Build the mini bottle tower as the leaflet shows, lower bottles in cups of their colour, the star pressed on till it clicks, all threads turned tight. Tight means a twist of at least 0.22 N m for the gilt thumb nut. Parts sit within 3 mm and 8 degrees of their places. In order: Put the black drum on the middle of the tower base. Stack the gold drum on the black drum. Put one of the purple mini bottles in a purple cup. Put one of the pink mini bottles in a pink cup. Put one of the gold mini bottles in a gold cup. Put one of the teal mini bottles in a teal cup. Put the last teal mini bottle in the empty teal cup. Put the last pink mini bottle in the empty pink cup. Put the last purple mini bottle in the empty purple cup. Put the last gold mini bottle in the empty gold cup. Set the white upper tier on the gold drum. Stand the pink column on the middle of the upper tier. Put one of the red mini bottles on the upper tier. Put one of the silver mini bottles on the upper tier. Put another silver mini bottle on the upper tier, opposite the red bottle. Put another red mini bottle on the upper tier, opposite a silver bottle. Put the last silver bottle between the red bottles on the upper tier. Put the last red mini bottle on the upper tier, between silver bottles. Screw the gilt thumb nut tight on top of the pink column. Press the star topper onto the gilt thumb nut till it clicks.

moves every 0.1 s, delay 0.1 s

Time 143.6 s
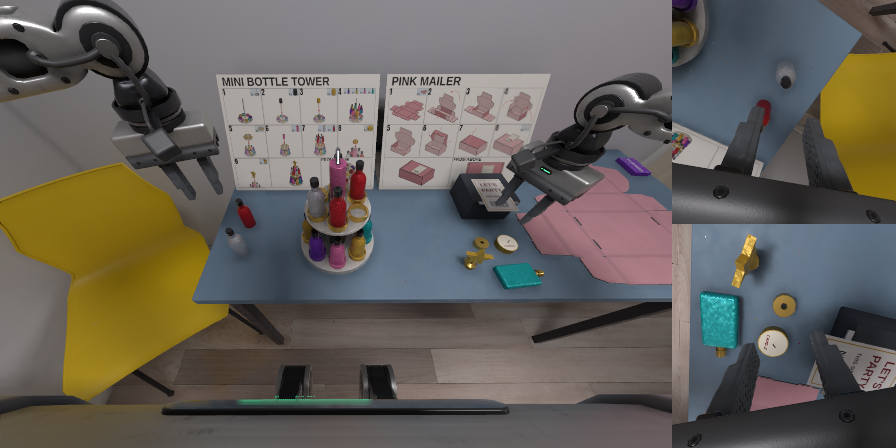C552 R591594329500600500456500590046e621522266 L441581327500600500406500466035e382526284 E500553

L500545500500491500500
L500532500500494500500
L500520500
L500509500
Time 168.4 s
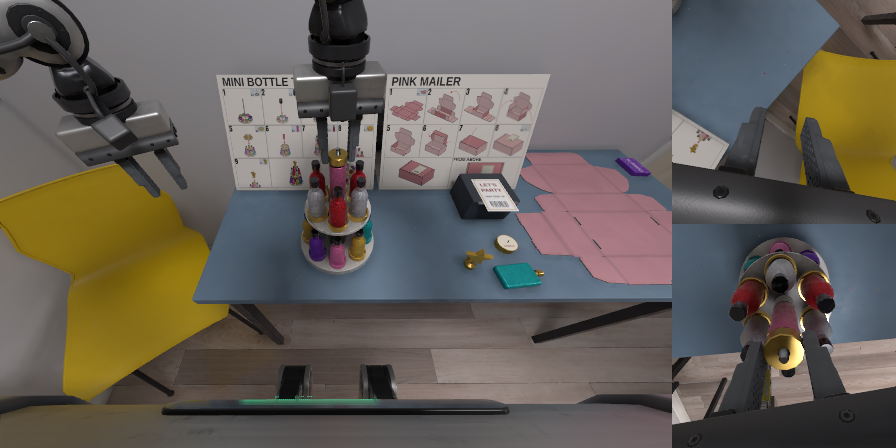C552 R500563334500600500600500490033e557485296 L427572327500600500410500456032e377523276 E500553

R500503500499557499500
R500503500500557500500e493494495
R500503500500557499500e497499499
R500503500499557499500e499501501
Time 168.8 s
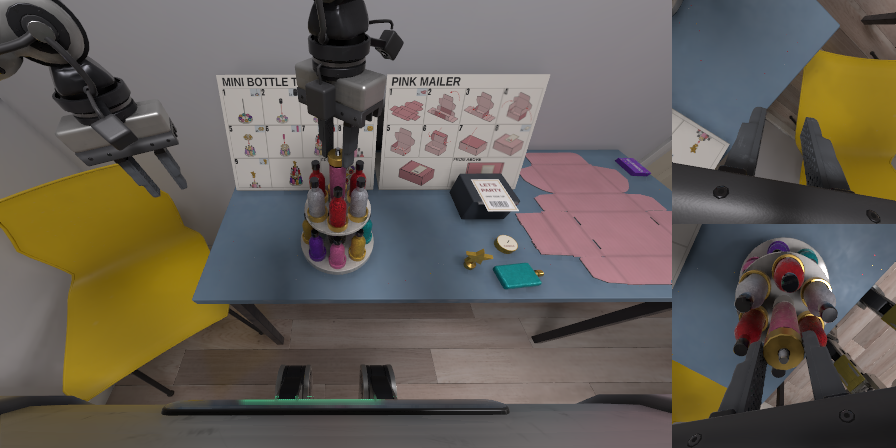C552 R500563334499600500560500420033e554483294 L427572327500600500410500456032e377523276 E500553

R500503500499557499500
R500503500499557499500
R500503500499557500500
R500503500499554500500
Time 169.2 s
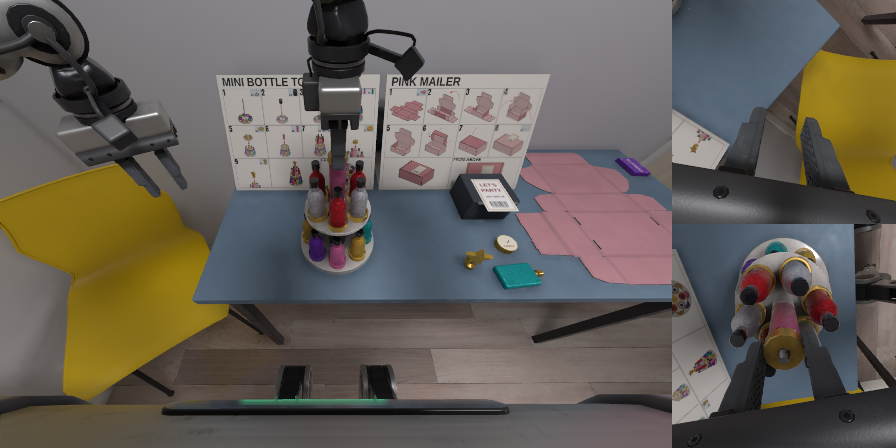C552 R500563334500600500492500400033e552481292 L427573327500600500410500456032e377523276 E500553

R500502500499534500500
R500502500499513500500
hold
hold
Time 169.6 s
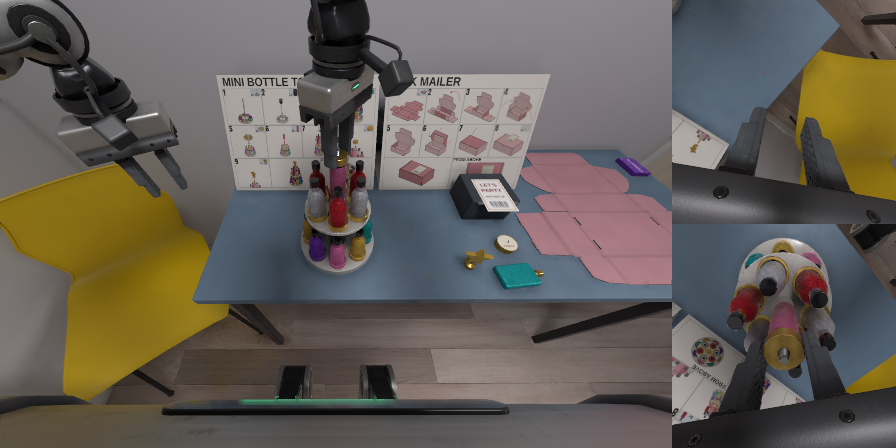C552 R500563334500600500444500417033e548478289 L427573327500600500410500456032e377523276 E500553

R500500500500500500500
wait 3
R500500500500500500511
hold
hold
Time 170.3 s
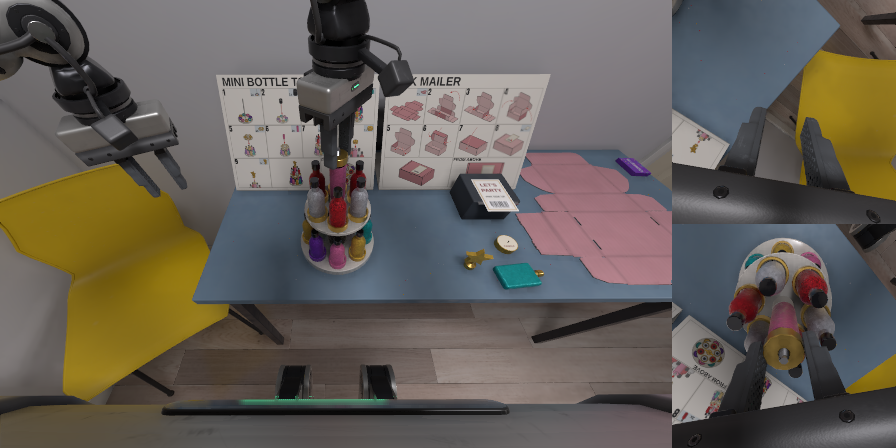C552 R500563334500600500444500417043e548478289 L427573327500600500410500456032e377523275 E500553

hold
R500500500500498500500
R500501500499480500500
R500502500499457500500
R500502500500444500500
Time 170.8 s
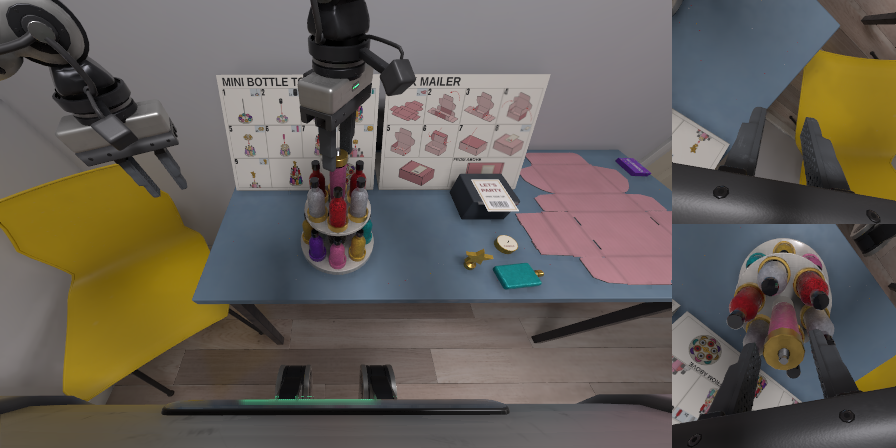C552 R500563334500600499462499408044e550480291 L427573327500600500410500456032e377523275 E500553

R500501500501441500500
R500500500500441500500
R500500500500440500500
R501501500500440501500
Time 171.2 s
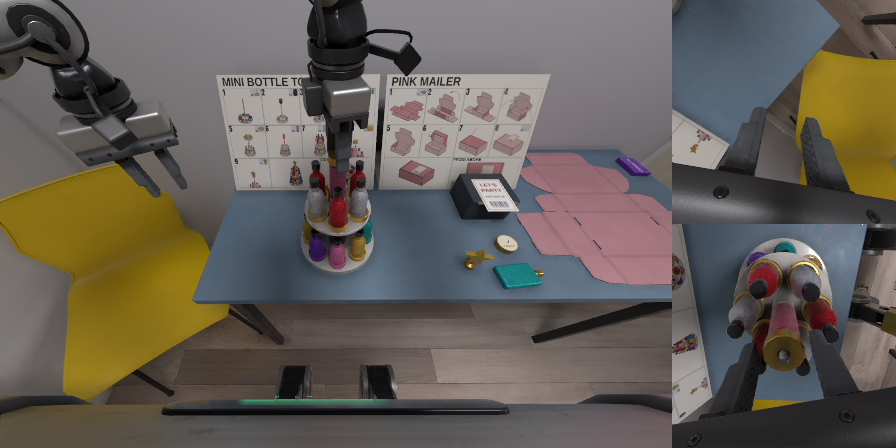C552 R500563334500600499546499411044e557486296 L427573327500600500410500456032e377523275 E500553

R501501500500440501500
R500500500500441500500
R499500500500441500500e506512507
R500500500500440500500
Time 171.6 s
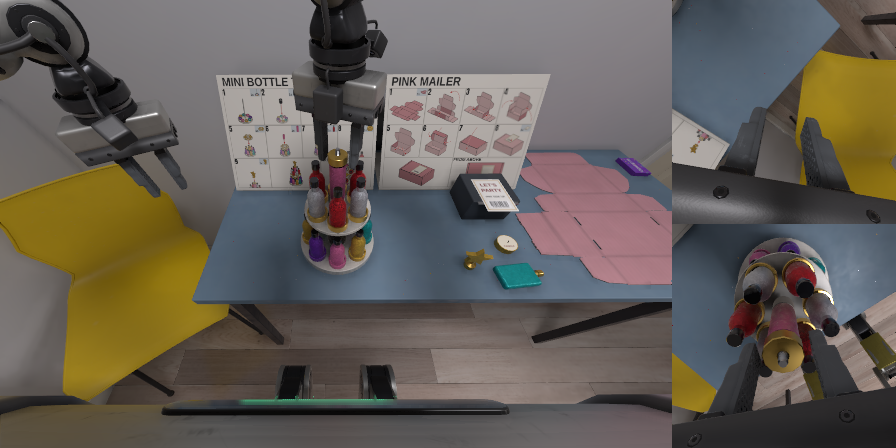C552 R500563334500600500598500479044e561492300 L427573327500600500410500456032e377523275 E500553

R500500500500440501500
R500500500500440501500
R500501500500440500500
R500500500500440500500e504511505
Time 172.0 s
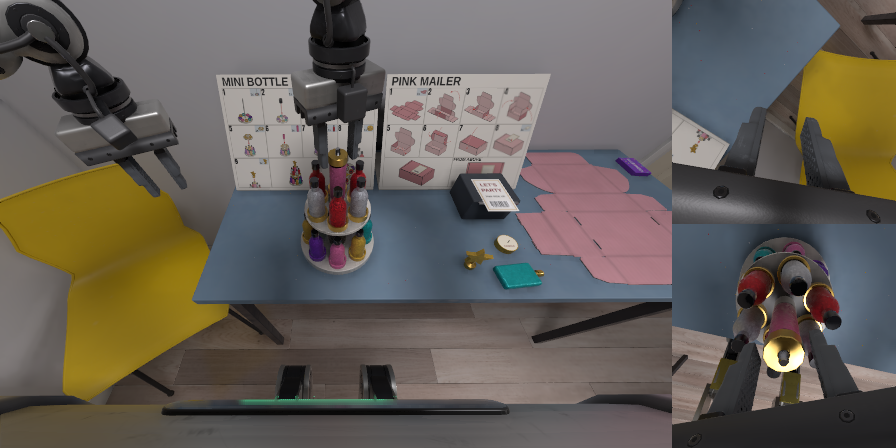C552 R500563334500600499578501563044e564498303 L427572327500600500410500456032e377523275 E500553

R500500500500440501500
R500500500500440501500
R500501500500440500500
R500500500500441500500e502509504
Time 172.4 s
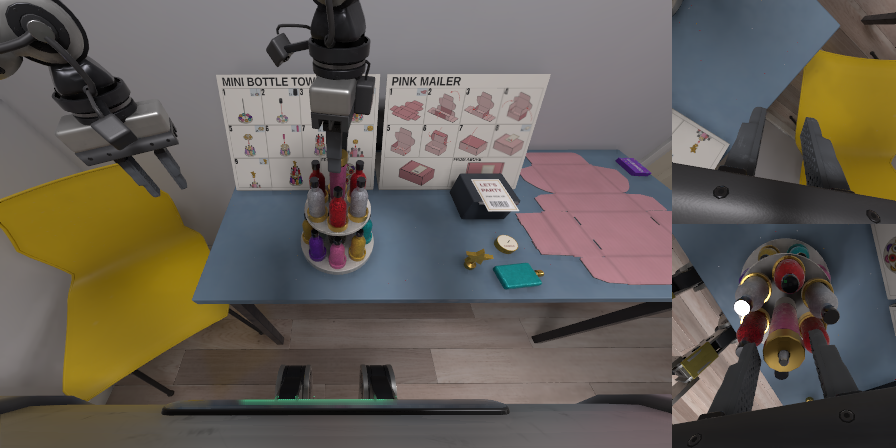C552 R500563334500600499500501600044e566503306 L427572327500600500410500456032e377523275 E500553

R500500500500441500500
R500500500500440501500
R501501500500440501500
R500500500500440500500e501508502
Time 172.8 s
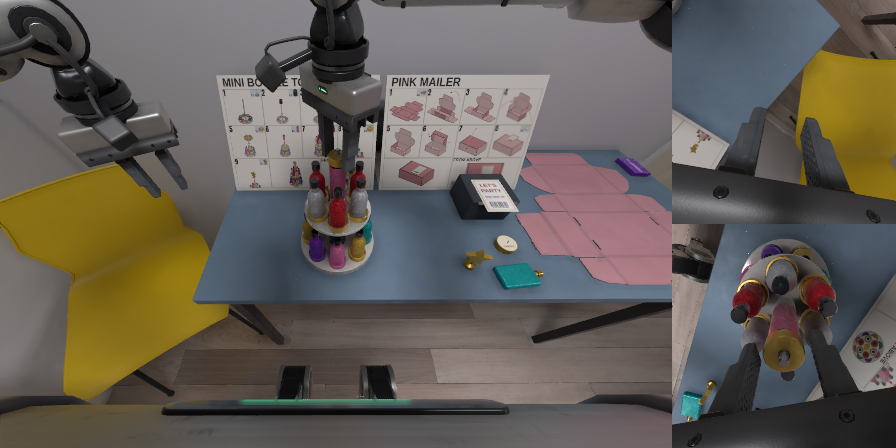C552 R500564334500600499423500564044e567508307 L427573327500600500410500456032e377523275 E500553

R500500500500440500500
R499500500500440501500
R501500500500442500480
R500500500500460500500
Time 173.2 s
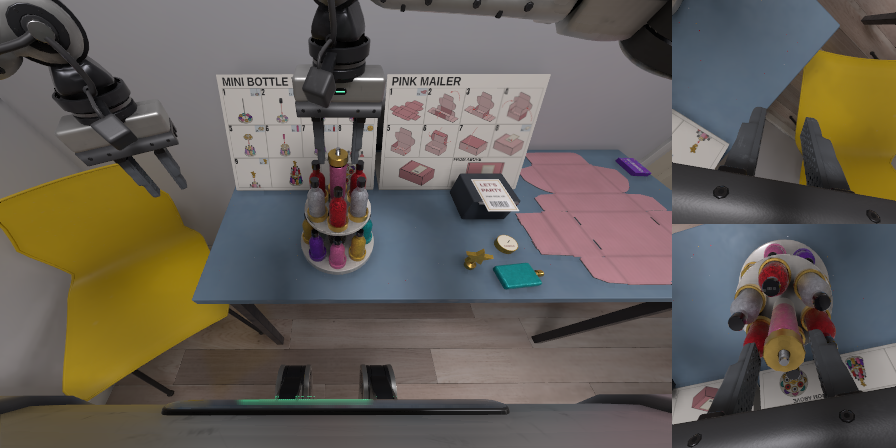C552 R500563334500600499400500492044e567511308 L427572327500600500410500456032e377523275 E500553

R499500500500483500500
hold
R500500500500501500500
R501500500500520500500e501493498
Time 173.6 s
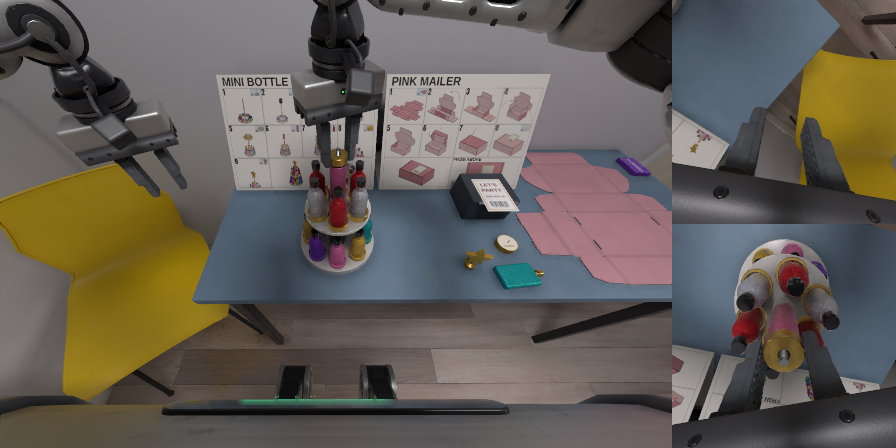C552 R500563334500600500410500457033e567512308 L427572327500600500410500456032e377523275 E500553

R501500500500544500500
R500500500500557499500
R500500500500560499500
R500500500500560500500
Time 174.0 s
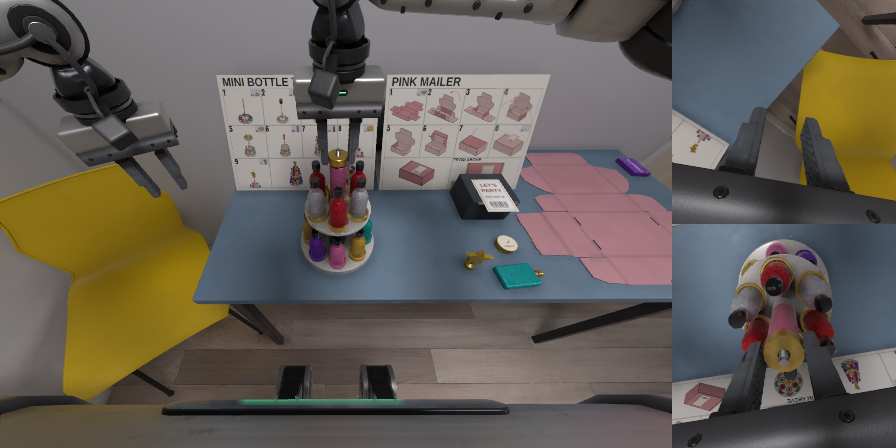C552 R500564334500600500402500519033e567509307 L427573327500600500410500456032e377523275 E500553

R500500500500560499500e499489496
R500500500500560499500
R500500500500560499500
R500500500499560499500e497488495
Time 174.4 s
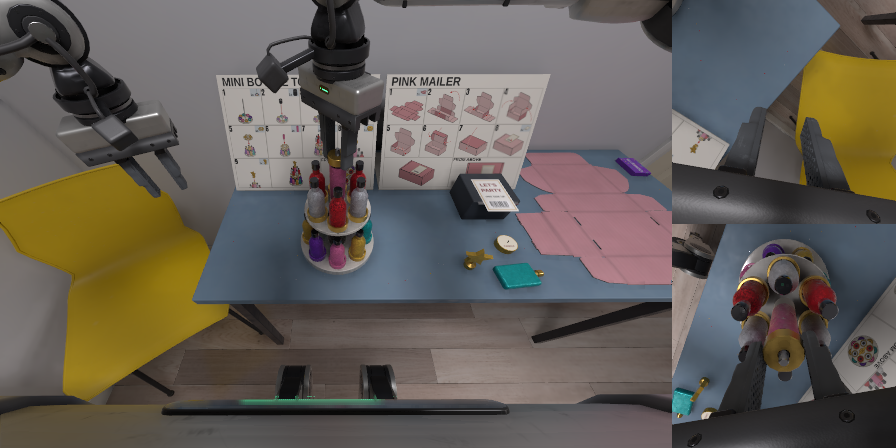C552 R500564334500600500443500582033e567506306 L427573327500600500410500456032e377523275 E500553

R500500500499560499500
R500500500499560499500
R500500500499560500500
R500500500500560500500e495486494
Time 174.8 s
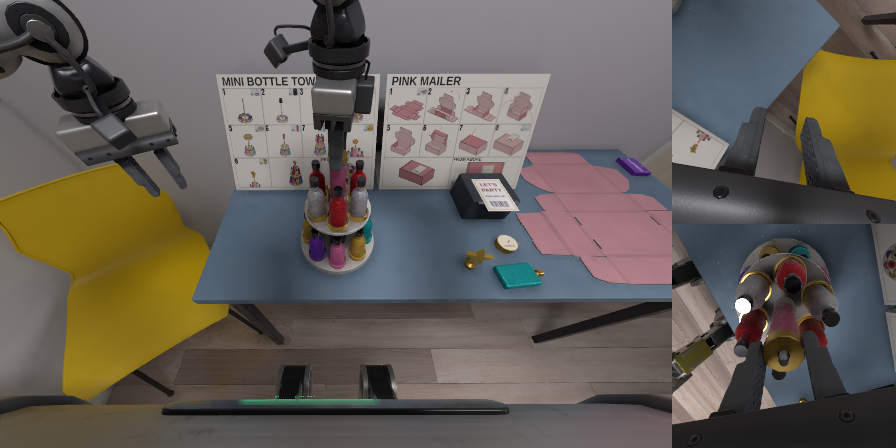C552 R500563334500600500538500593033e565500304 L427572327500600500410500456032e377523275 E500553

R500500500499560500500
R500500500499560500500
R500500500499560499500
R500500500499560499500
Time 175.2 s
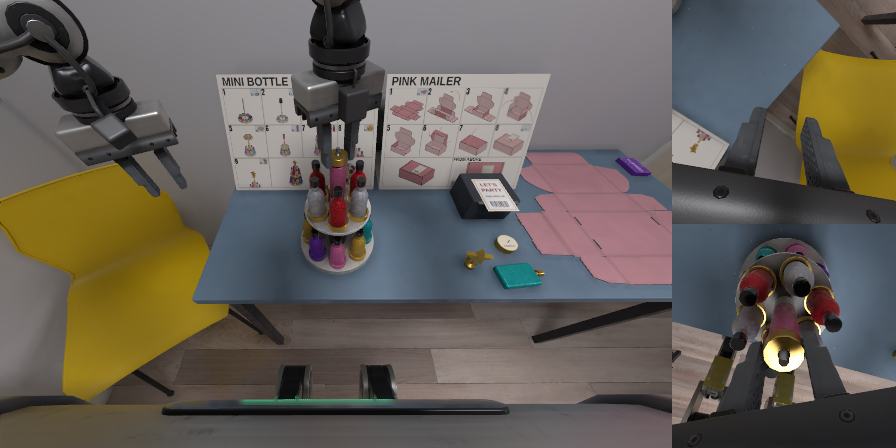C552 R500563334500600500596500529033e563494301 L427572327500600500410500456032e377523275 E500553

R500500500500560500500e491484492
R500500500500560499500
R500500500500560499500
R500500500500560499500
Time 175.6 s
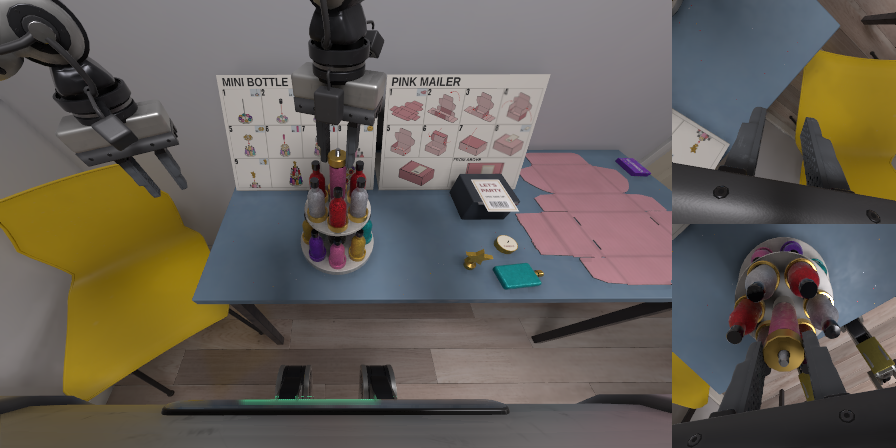C552 R500564334500600499583500444033e559488298 L427573327500600500410500456032e377523275 E500553

R500500500500560499500
R500500500500560499500
R500500500499560499500e483485487
R500500500499560499500
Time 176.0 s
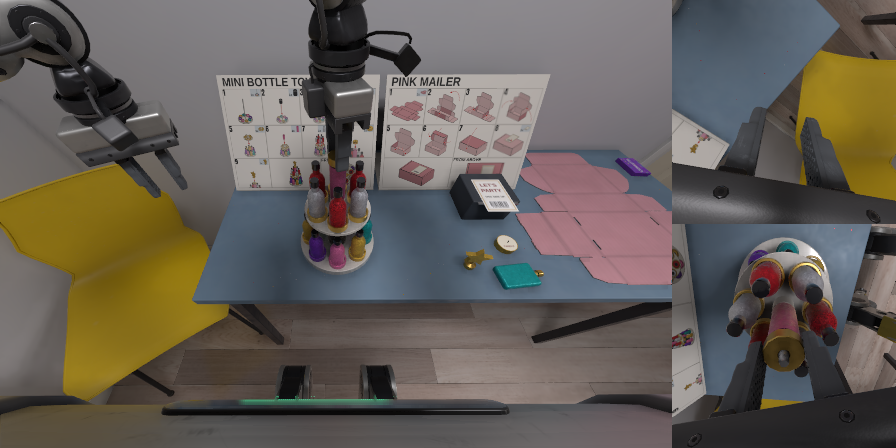C552 R500564334500600500520500402033e555484295 L427573327500600500410500456032e377523275 E500553

R500500500499558499500
R500500500499540500500e484491489
R500500500500516500500
R500500500500503500500
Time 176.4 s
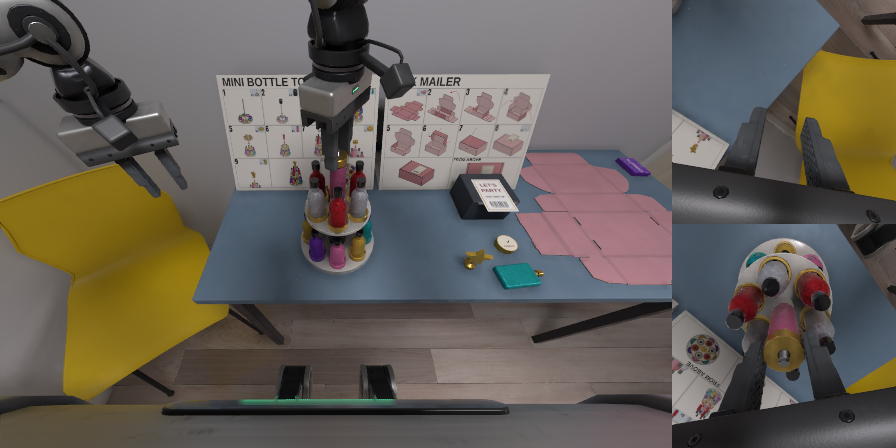C552 R500564334500600500444500417033e547478289 L427573327500600500410500456032e377523275 E500553

hold
R500500500500500500511
hold
hold
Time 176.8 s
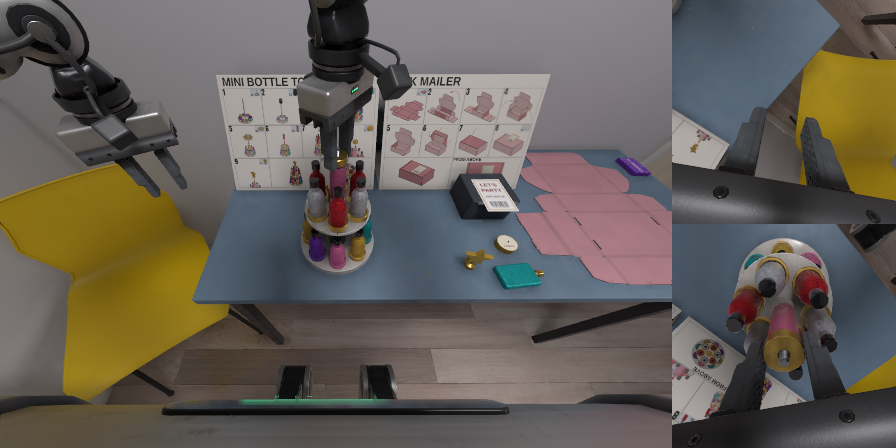C552 R500564334500600500443500418043e547478289 L427573327500600500410500456032e377523275 E500553

hold
R500500500499498500500
R500500500499480500500
R500500500500457500500
R500500500501444500500
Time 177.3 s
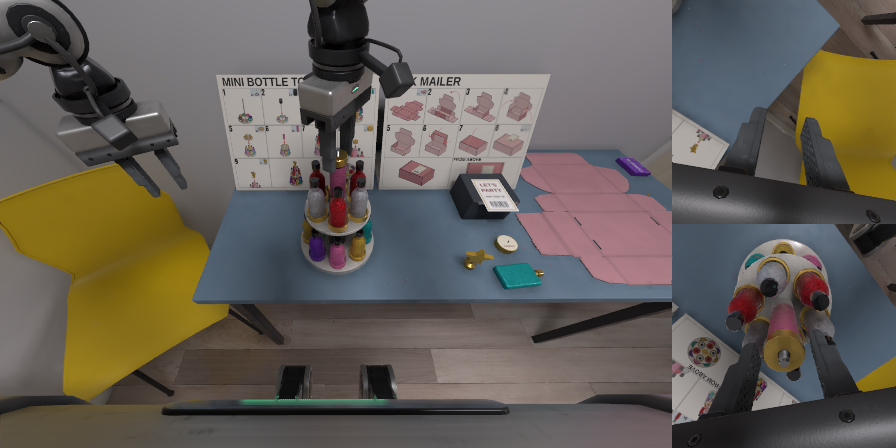C552 R500564334500600499461499408044e550480291 L427573327500600500410500456032e377523275 E500553

R500500500500440500500
R500501500500440500500
R500501500500440501500
R500500500500440501500
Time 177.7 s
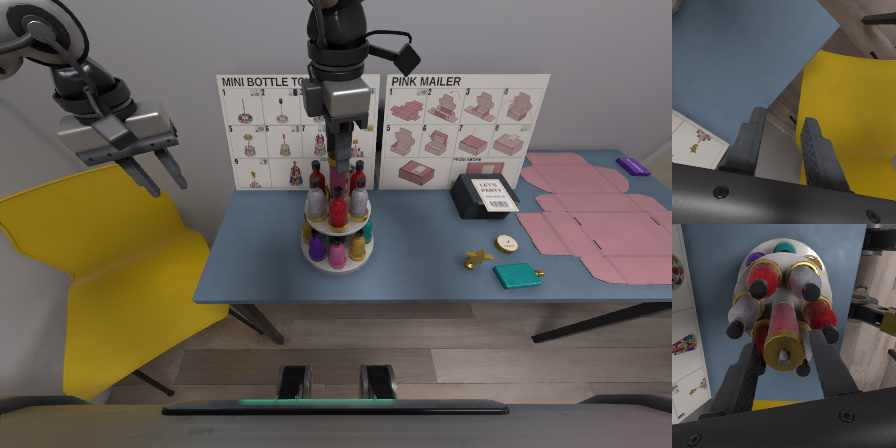C552 R500564334500600500546500411044e557485296 L427573327500600500410500456032e377523275 E500553

R501500500500441500500
R500500500500441500500
R500500500500440500500e508513508
R500500500500440501500
